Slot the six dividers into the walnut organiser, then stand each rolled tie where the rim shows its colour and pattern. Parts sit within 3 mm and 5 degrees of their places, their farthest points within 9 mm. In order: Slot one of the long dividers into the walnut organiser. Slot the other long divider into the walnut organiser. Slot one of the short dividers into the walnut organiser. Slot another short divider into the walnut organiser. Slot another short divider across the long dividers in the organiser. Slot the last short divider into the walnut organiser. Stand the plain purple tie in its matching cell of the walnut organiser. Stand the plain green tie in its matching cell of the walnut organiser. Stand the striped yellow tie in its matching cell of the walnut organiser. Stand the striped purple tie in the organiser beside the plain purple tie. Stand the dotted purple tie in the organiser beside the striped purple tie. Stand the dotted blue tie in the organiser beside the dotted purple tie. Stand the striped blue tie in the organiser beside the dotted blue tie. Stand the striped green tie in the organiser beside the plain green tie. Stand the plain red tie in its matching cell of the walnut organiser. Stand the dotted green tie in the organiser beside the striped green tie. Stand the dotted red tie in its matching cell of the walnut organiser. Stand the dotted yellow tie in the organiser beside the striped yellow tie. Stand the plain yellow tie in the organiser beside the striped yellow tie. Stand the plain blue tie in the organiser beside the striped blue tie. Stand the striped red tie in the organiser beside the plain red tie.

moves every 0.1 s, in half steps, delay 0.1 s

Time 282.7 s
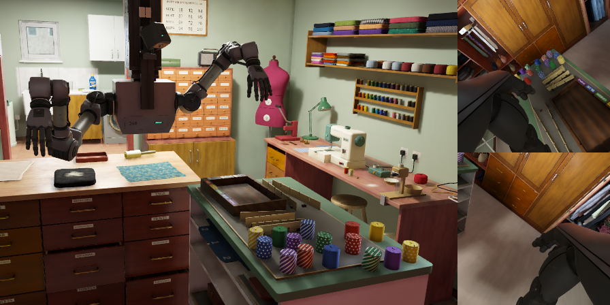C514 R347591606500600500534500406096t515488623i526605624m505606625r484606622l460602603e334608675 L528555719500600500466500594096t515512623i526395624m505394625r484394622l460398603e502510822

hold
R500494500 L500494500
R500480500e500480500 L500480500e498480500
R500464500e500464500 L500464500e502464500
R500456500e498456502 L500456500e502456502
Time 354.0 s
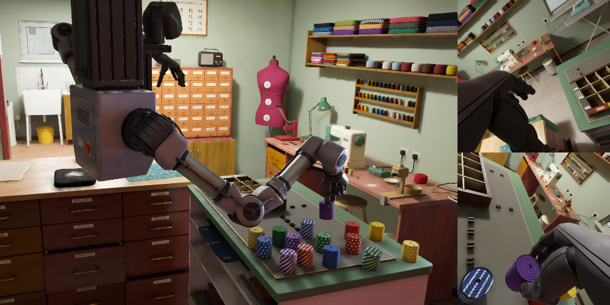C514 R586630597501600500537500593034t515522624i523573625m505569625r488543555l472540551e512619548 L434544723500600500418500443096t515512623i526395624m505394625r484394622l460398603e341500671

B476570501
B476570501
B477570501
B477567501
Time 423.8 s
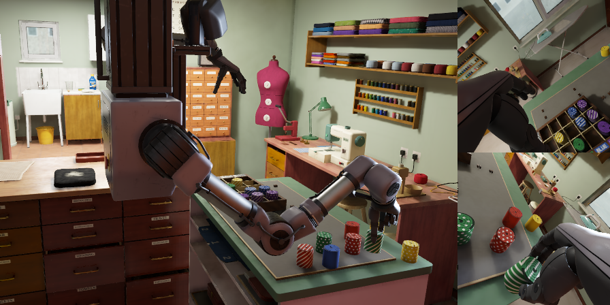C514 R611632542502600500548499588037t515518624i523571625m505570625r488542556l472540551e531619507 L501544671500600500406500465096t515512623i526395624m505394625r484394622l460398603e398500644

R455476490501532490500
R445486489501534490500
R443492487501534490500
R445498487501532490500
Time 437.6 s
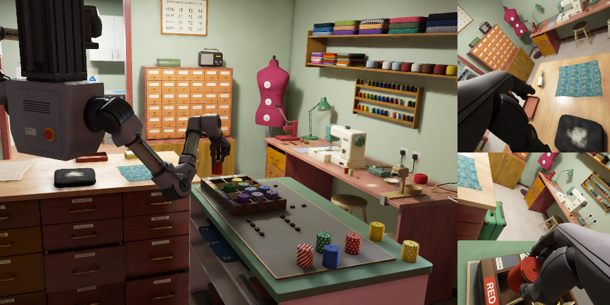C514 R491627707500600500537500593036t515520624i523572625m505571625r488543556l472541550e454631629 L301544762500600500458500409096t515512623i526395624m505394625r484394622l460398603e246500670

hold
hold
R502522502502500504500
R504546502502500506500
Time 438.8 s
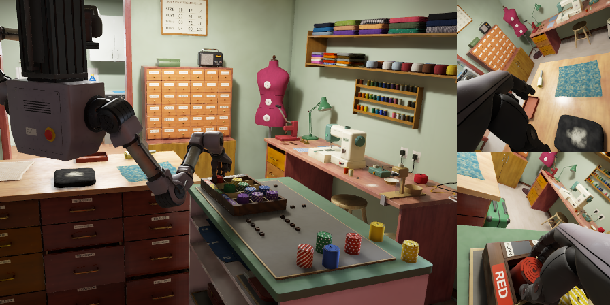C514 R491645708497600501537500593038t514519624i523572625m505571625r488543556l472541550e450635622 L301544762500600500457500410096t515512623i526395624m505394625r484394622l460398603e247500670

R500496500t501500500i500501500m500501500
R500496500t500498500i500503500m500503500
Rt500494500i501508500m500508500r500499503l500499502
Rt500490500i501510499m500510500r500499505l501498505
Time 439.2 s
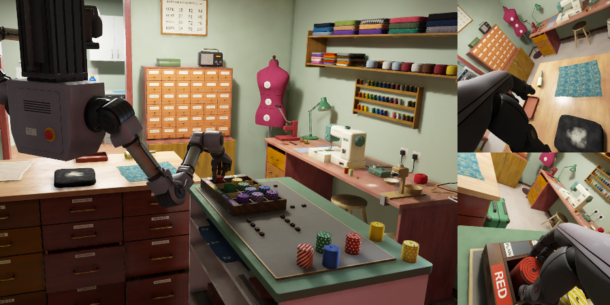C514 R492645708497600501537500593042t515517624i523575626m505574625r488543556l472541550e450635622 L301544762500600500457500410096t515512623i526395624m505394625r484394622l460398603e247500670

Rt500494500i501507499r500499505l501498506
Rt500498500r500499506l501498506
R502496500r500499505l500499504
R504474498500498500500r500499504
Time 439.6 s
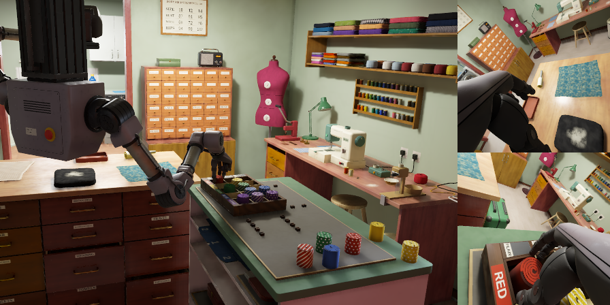C514 R492645708497600501537500593059t515509624i524584625m505583625r488541562l473538557e450635622 L301544762500600500457500410096t515512623i526395624m505394625r484394622l460398603e247500670

R509454491500494500500l500500501
R534454471500484500500l500500501
R560470447500472498500r500500501
R579486433500466498500
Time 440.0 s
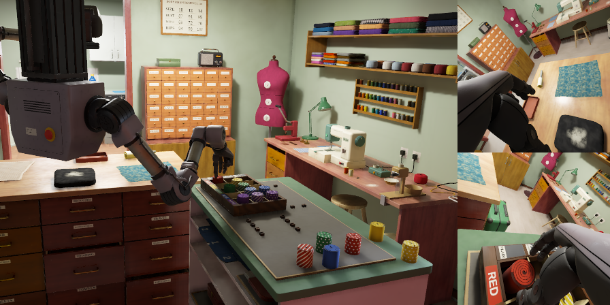C514 R494638705497600501532500595059t515510624i524584625m505584625r489540565l473537559e457631619 L301544762500600500457500410096t515512623i526395624m505394625r484394622l460398603e247500670

R577496431500464500500
R579498431502464500500
R575500434502464500500
R577500433500464498500
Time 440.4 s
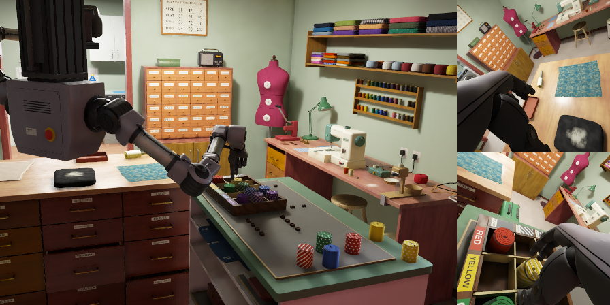C514 R510636691498600500507500600059t515510624i524584625m505584625r489540566l473538559e476611598 L301544762500600500457500410096t515512623i526395624m505394625r484394622l460398603e247500670

R577500433500464498500
R577500433500466500500
R577500435500466500500
R566500444500472498500
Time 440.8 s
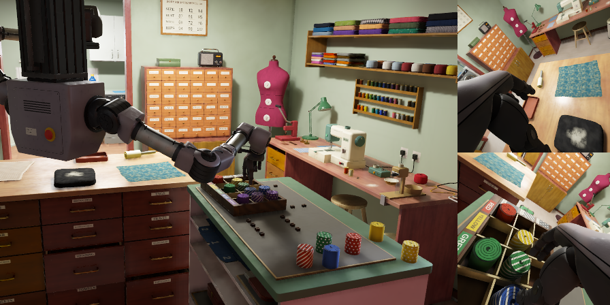C514 R527636677499600500481500598059t515510624i524584625m505584625r489540566l473538559e482598593 L301544762500600500457500410096t515512623i526395624m505394625r484394622l460398603e247500670

R550500456500478498500
R528500474
hold
R500502500
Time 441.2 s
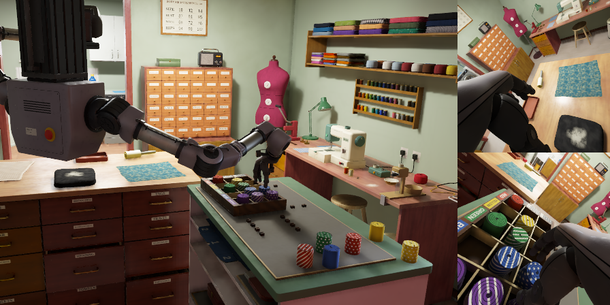C514 R538636668500600501466499594059t515510624i524584625m505584625r489540566l473538559e484596599 L301544762500600500457500410096t515512623i526395624m505394625r484394622l460398603e247500670

hold
B500499499
B497493496
B493483490
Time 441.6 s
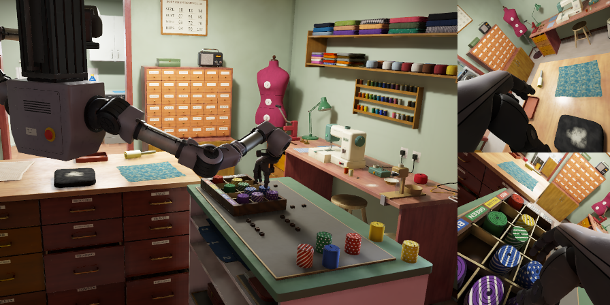C514 R538636668500600500466500594059t515510624i524584625m505584625r489540566l473538559e484597599 L301544762500600500457500410096t515512623i526395624m505394625r484394622l460398603e247500670

B488471482
B483460475
B479451469
B477444465
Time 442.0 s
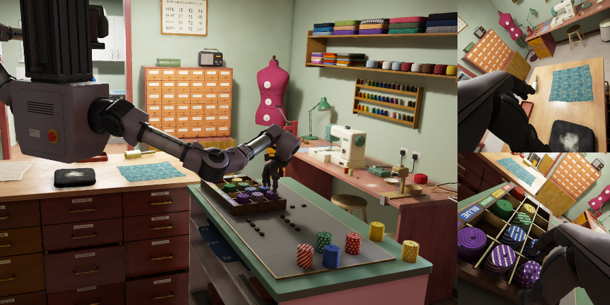C514 R545636654500600500470500595059t515510624i524584625m505584625r489540566l473538559e491597584 L313544757500600500454500411096t515512623i526395624m505394625r484394622l460398603e257500666

B475440462
B474440462
B475443464
B477447466
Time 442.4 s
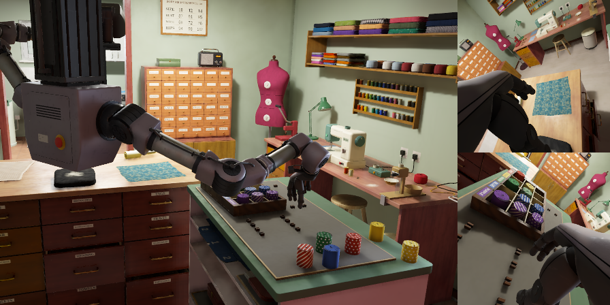C514 R566636609500600500481500598059t515510624i524584625m505584625r489540566l473538559e503597549 L347544738500600500444500417096t515512623i526395624m505394625r484394622l460398603e280499656

B480454471
B484462476
B489473483
B494485490
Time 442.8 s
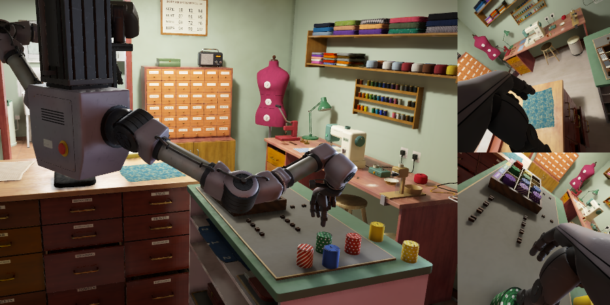C514 R578636573500600500490500599059t515510624i524584625m505584625r489540566l473538559e510597519 L372544721500600500437500422096t515512623i526395624m505394625r484394622l460398603e297499645

hold
hold
hold
hold
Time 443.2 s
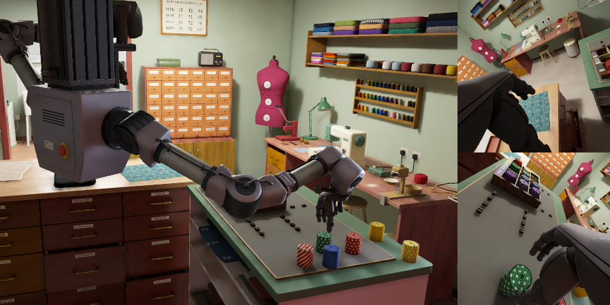C514 R580636567500600500491500600059t515510624i524584625m505584625r489540566l473538559e511597514 L376544718500600500436500423096t515512623i526395624m505394625r484394622l460398603e300500643

hold
R502522500
R502544498t500502500i500498500m500498500
R500556498t500505500i499494500m500495500
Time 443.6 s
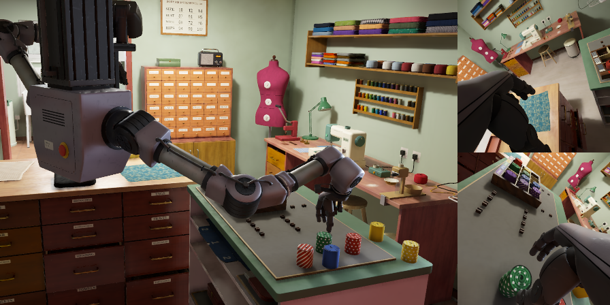C514 R580637567500600500491500600059t515510624i524584625m505584625r489540566l473538559e511597514 L376544718500600500436500423096t515512623i526395624m505394625r484394622l460398603e300500644

R502550498
R500534500t500505500i500495500m500495500
R500512500t500504500i500495500m500495500
Rt500504500i500495500m500495500
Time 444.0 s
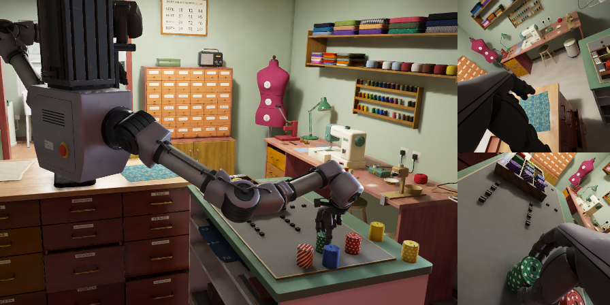C514 R580647567500600500491500600049t515515624i523578625m505579625r489540566l473538559e510601517 L376544718500600500436500423096t515512623i526395624m505394625r484394622l460398603e300500643

Rt500504500m500495500
Rt500499500i500501500m500498500
Rt501505499i500499500m500498499r500500499
Rt501511499i500496500m500496499r500500497l500500498
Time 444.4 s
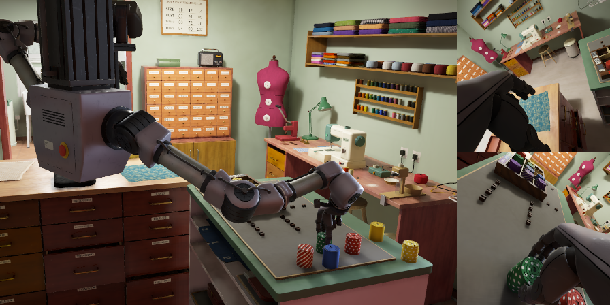C514 R581647566500600500491500600043t515516625i523575625m505574626r489540566l473538559e510601517 L376544718500600500436500423096t515512623i526395624m505394625r484394622l460398603e300500643

Rt501515497i499493499m500494498
R500500502r500500497l500500497
Rt501514498i499492499m500491498r500500497
Rl500500498
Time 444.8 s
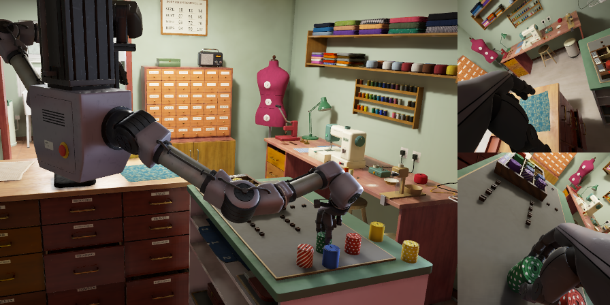C514 R581647567500600500491500600039t515520624i523574625m505574625r489540563l473538557e510601517 L376544718500600500436500423096t515512623i526395624m505394625r484394622l460398603e300500643

Rt501513498r500500497l500500498
Rm500493498r500500497l500500498
hold
R498484500t501514497r500501497l500501498
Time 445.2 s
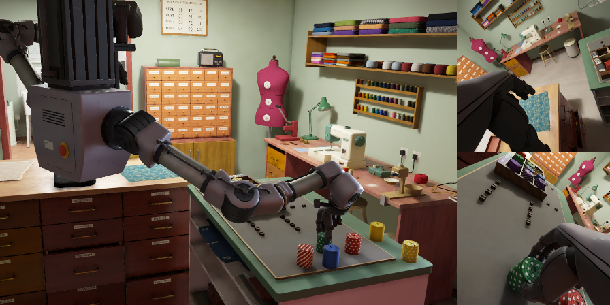C514 R581647567500600500491500600038t515520624i523573625m505572625r489540559l473538555e510601517 L376544718500600500436500423096t515512623i526395624m505394625r484394622l460398603e300500643

R498456500
R497428510500502500500
R492412529500506500500t501513498r500501499l500501498
R481422558500508500500
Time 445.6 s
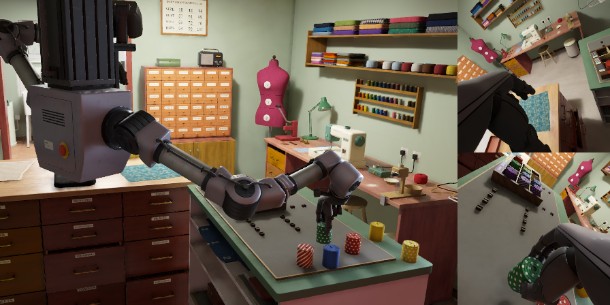C514 R580637568500600500493500600037t515521624i523573625m505572625r488541557l473538553e510598514 L376544718500600500436500423096t515512623i526395624m505394625r484394622l460398603e300500643

R469448585500508500500
R460480602500510502500
R459492610500512500500
R459498610500512500500
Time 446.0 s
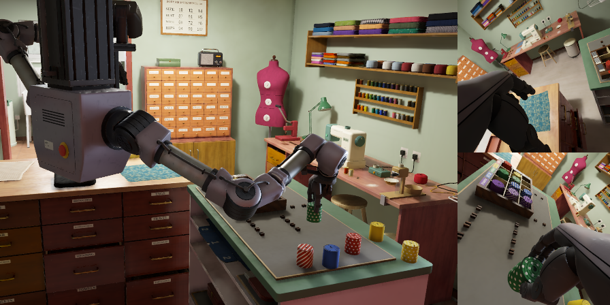C514 R573628586500600500499500600037t515521624i523573625m505572625r488542556l472539551e511601519 L376544718500600500436500423096t515512623i526395624m505394625r484394622l460398603e300500643

R459500612502510500500
R461500606500510500500
R459500608500512500500
R459500610500512500500
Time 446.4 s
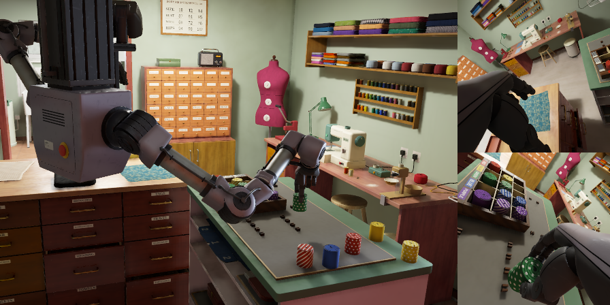C514 R565628609500600500508500600037t515521624i523573625m505572625r488542556l472539551e508612537 L376544718500600500436500423096t515512623i526395624m505394625r484394622l460398603e300499643

R461500610500512500500
R459500610500512500500
R459500608500512500500
R459500608500512500500
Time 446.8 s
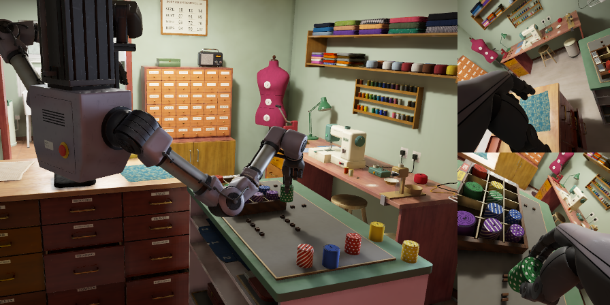C514 R557628628499600500515500599037t515521624i523573625m505572625r488542556l472539551e500619562 L376544718500600500436500423096t515512623i526395624m505394625r484394622l460398603e300499643

R461500608500512498500
R461500608500512498500
R461500608500512498500
R459500610500512500500
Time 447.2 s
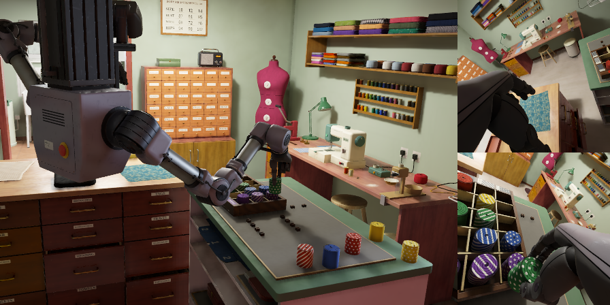C514 R548628654500600500525500597037t515521624i523573625m505572625r488542556l472539551e490618585 L376544718500600500436500423096t515512623i526395624m505394625r484394622l460398603e300499643

R459500608500510500500
R461500608500510498500
R461500606502510498500
R466508593502508500500
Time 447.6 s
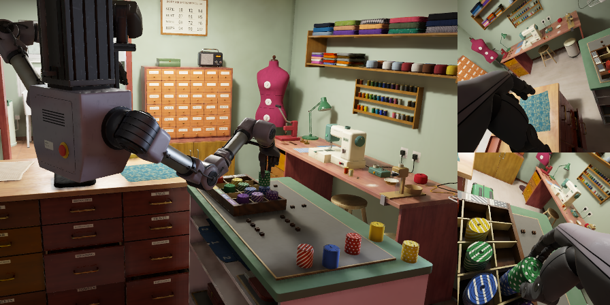C514 R539628677500600499533501594037t515521624i523573625m505572625r488542556l472539551e479610602 L376544718500600500436500423096t515512623i526395624m505394625r484394622l460398603e300500643

R474518572500506500500
R484520546
R492512521502502498500
R500504504
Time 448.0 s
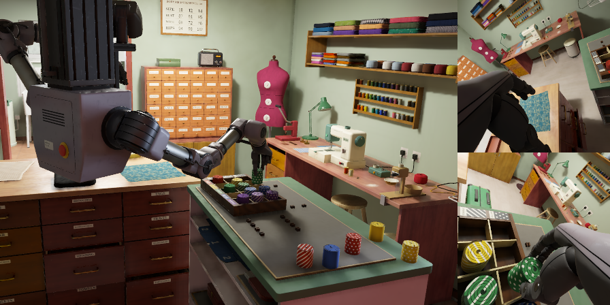C514 R534631690499600499536501593037t515521624i523573625m505572625r488542556l472539551e474603611 L376544718500600500436500423096t515512623i526395624m505394625r484394622l460398603e300500643

hold
hold
hold
R504518498500500502500
R504538498
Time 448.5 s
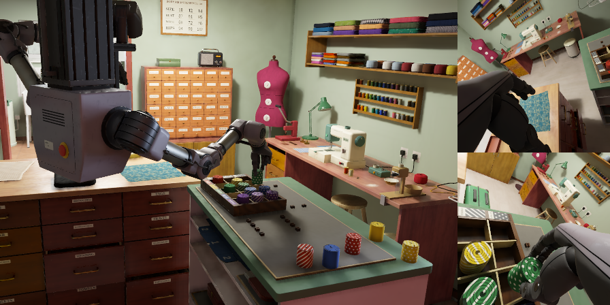C514 R534631691500600500536500593037t515521624i523573625m505572625r488542556l472539551e474603611 L376544718500600500436500423096t515512623i526395624m505394625r484394622l460398603e300500643

R504556498500500502500
R500556500500502502500
R500546500500502502500
R500532500500500502500t501509498i500495499m500496499r500501500l500501500
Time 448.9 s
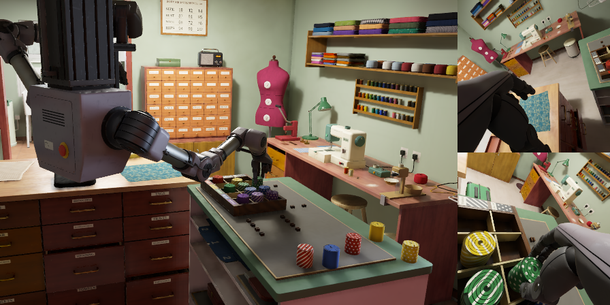C514 R535640690499600500536500593037t515521624i523573625m505572625r488542556l472539551e474605609 L376544718500600500436500423096t515512623i526395624m505394625r484394622l460398603e300500643

R502514500t500503500i500498500m500499500r500501500
R500506500t500499500i500501500m500501500r500499500l500499500
R498500500r500499500l500499500
R498498500i500501500m500501500
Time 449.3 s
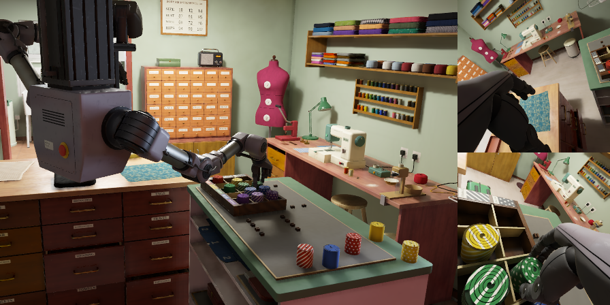C514 R535645690498600500537501593039t514519625i523573625m505573625r488543556l472540551e474606609 L376544718500600500436500423096t515512623i526395624m505394625r484394622l460398603e300500643

R500498500t501500500i500501500m500501500
R500496500t500498500i500503500m500503500
Rt500494500i501507500m500507500r500499503l500499502
Rt500491500i501509500m500509500r500499505l500499505
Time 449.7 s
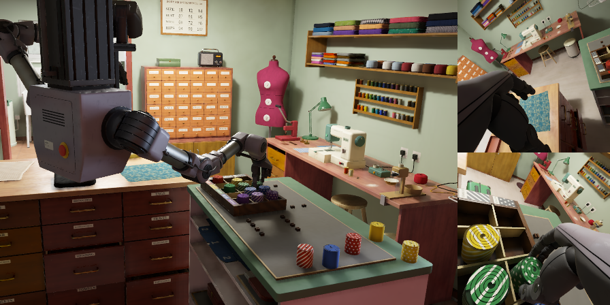C514 R535645690498600500537501593042t515518624i523575625m505575625r488542556l473539551e474606609 L376544718500600500436500423096t515512623i526395624m505394625r484394622l460398603e300500643

Rt500493500i501506500r500498506l500500506
Rt500497500m500503500r500499506l500499505
R500496500r500500505l500500503
R502474496r500500503l500499502
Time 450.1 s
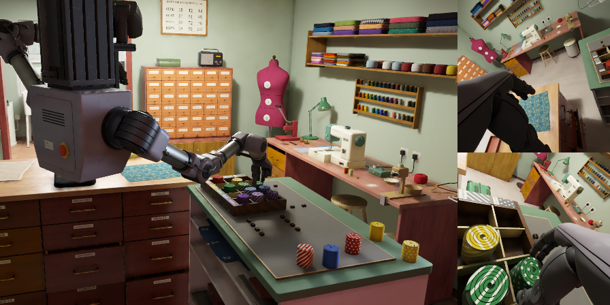C514 R535645690498600500537501593058t515510625i524583625m505583625r489540562l473538556e474606609 L376544718500600500436500423096t515512623i526395624m505394625r484394622l460398603e300500643

R507454487500502500500
R525454460500506500500r500500501l500500501
R540470430500510500500
R551488409500510500500
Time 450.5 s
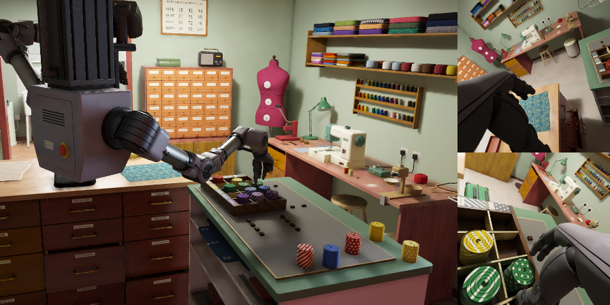C514 R537637687498600501538500592058t515510625i524583625m505584625r489540566l473537559e475607608 L376544718500600500436500423096t515512623i526395624m505394625r484394622l460398603e300500643

R550496407500510500500
R552500405500512500500
R552500405498512500500
R552500407498512500500
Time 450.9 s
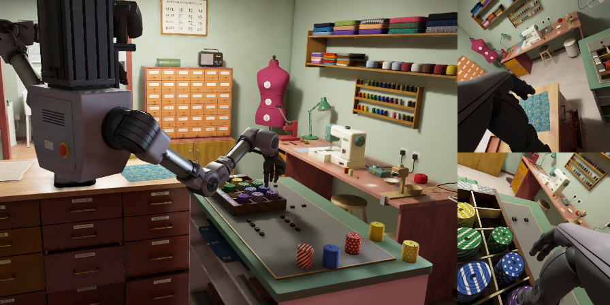C514 R546636670498600501545500589058t515510625i524583625m505584625r489540566l473538559e481615596 L376544718500600500436500423096t515512623i526395624m505394625r484394622l460398603e300500643

R554500405500514500500
R552502405500514500500
R552502405500514500500
R552500407498514500500
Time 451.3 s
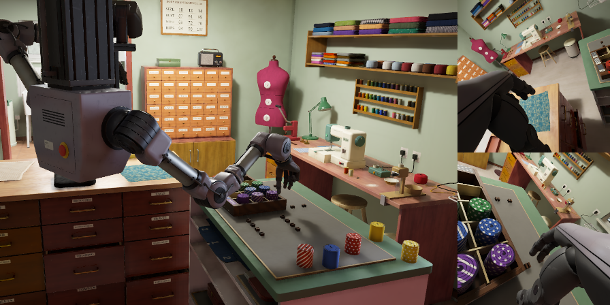C514 R558636648499600501554500584058t515510625i524583625m505584625r489540566l473538560e489620582 L376544718500600500436500423096t515512623i526395624m505394625r484394622l460398603e300500643

R554500405498514500500
R554500405500514500500
R552500405500514500500
R552500405500514500500
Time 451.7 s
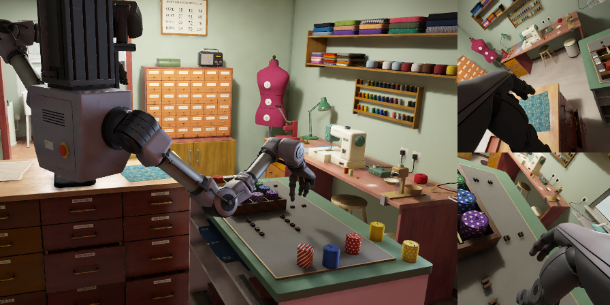C514 R570636628499600501562500578058t515510625i524583625m505584625r489540566l473538560e496621566 L376544718500600500436500423096t515512623i526395624m505394625r484394622l460398603e300500643

R554500405500514498500
R554502403500514498500
R550500407500512500500
R552500405500514500500
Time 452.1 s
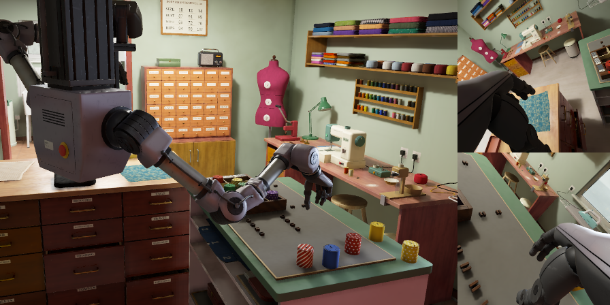C514 R581636608499600501570500572058t515510625i524583625m505584625r489540566l473538560e503619548 L376544718500600500436500423096t515512623i526395624m505394625r484394622l460398603e300500643

R552500407500514500500
R552500407500512498500
R552500405500512498500
R552500405498512500500
